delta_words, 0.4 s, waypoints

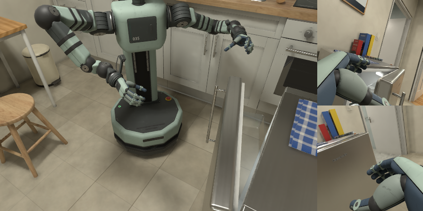R -77 545 705, 92 39 -8, -5 -9 -99, 56, tips 13 6 105, 18 74 106, 3 75 105, -10 75 102. L 320 455 895, -66 22 -72, -62 40 68, 81, tips 13 10 103, 18 -89 104, 3 -89 105, -11 -90 102. Camera 1337, -2 65 76, 100 3 0

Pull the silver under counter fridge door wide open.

R right 151 up 4 away 11 tipaway 5 ccw 4 tipleft 10 open 2t500498500i500501500m500500500r500500500 L right 0 tipaway 0
